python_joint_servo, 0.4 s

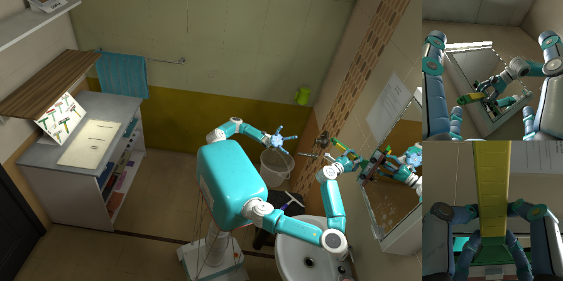R joints 92 81 -53 123 -142 59 -64, 530 -263 651, 98 18 2, 11 -68 73, 38, tips 0 -25 121, 25 0 122, 0 26 122, -25 0 121. L joints 53 49 -50 123 -130 -36 -60, 336 27 565, -11 -70 70, -99 6 -9, 126, tips 0 73 123, 73 0 123, 0 -73 123, -73 0 123. Torso joints 561. Base. Camera -511 -802 1541, 32 66 -68, 92 -37 7
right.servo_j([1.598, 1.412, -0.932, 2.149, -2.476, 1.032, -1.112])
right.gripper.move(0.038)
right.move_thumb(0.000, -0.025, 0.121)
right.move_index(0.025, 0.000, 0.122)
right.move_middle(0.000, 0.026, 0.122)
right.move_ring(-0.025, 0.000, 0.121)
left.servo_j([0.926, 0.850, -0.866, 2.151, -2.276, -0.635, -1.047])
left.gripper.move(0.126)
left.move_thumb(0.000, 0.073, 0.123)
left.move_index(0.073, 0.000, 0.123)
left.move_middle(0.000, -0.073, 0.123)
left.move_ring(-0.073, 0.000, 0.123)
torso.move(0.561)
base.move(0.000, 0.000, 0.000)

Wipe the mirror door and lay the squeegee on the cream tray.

right.servo_j([1.619, 1.283, -0.954, 2.082, -2.535, 1.079, -1.104])
right.gripper.move(0.023)
right.move_thumb(0.000, 0.003, 0.103)
right.move_index(-0.015, -0.006, 0.089)
right.move_middle(-0.002, -0.009, 0.102)
right.move_ring(0.013, -0.007, 0.095)
left.servo_j([0.928, 0.850, -0.867, 2.149, -2.277, -0.637, -1.045])
left.move_thumb(0.000, 0.072, 0.123)
